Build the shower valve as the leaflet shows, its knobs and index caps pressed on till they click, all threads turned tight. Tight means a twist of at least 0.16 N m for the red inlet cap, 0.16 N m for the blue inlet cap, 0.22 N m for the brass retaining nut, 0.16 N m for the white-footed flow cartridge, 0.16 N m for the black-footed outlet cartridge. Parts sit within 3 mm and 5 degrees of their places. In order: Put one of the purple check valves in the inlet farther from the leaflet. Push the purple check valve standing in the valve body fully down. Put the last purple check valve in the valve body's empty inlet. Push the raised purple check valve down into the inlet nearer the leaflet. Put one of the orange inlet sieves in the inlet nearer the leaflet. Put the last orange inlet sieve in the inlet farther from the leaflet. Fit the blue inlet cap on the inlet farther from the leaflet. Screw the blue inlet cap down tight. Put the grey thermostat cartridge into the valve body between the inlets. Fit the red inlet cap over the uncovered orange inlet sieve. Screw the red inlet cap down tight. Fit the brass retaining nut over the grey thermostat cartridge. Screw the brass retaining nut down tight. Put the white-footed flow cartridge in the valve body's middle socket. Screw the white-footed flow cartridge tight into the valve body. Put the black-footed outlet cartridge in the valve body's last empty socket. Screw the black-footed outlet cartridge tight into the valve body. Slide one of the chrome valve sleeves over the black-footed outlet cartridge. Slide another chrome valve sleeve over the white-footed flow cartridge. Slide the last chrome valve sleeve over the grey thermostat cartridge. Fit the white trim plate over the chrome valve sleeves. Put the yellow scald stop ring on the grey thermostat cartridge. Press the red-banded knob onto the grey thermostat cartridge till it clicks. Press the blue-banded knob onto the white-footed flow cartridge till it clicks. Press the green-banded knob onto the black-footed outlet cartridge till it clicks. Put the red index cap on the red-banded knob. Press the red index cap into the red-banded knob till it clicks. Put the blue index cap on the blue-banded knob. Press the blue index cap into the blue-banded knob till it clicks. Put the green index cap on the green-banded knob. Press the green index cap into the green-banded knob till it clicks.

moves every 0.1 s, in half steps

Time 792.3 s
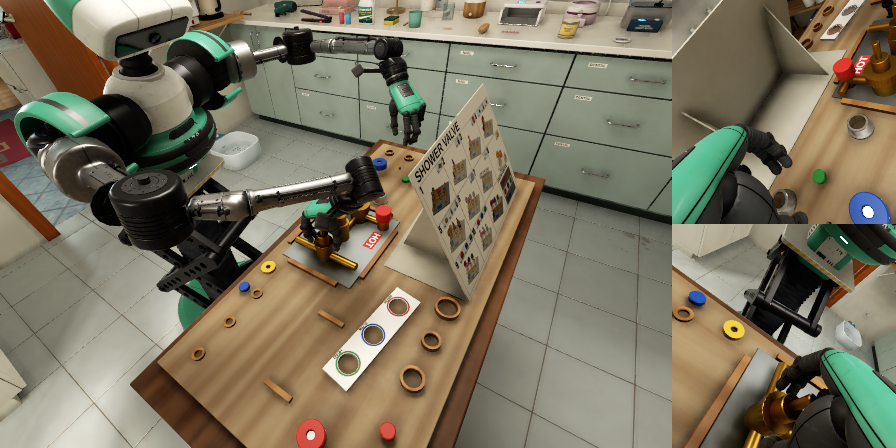C544 R483633375501600499419501559050t515514624i523579626m506579626r490540566l478539560e428573341 L537615455501600500458500591047t515485624i523423625m506422625r490460566l479461559e466573532

Rt500505500i500495500m500494500
R499500498500502500500t500505500i500494500m500494500
Rt500505500i500494500m500494500
Rt500504500i500498500m500499500
R499500498501508502500t500501500i500498499m500498499
